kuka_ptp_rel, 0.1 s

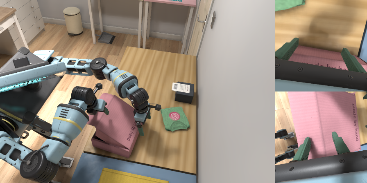R joints 140 24 -77 105 -81 81 -3, 487 9 979, 19 37 -91, 98 -8 17, 54. L joints 137 2 -100 44 -81 80 32, 713 50 876, 22 -5 -97, -15 -99 1, 110. Torso joints 266. Base. Camera 769 -618 1813, -11 69 -71, 98 20 4

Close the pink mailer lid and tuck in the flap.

R: PTP_REL {A1 -0.35, A2 -0.21, A3 0.11, A4 -1.17, A5 1.23, A6 0.41, A7 0.08}
R: GRIP(54.4)
L: PTP_REL {A1 -0.46, A2 -0.82, A3 -0.18, A4 0.45, A5 -0.33, A6 -0.52, A7 1.31}
